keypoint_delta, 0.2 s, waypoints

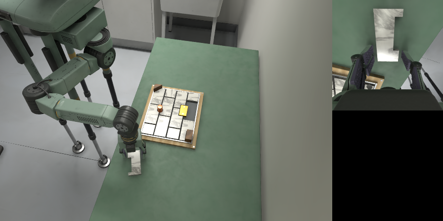R -131 918 462, 0 100 0, -99 0 -12, 64. Base. Camera 942, 0 80 59, 100 0 0

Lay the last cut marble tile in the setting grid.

R500499500478501498521501503 B500500500
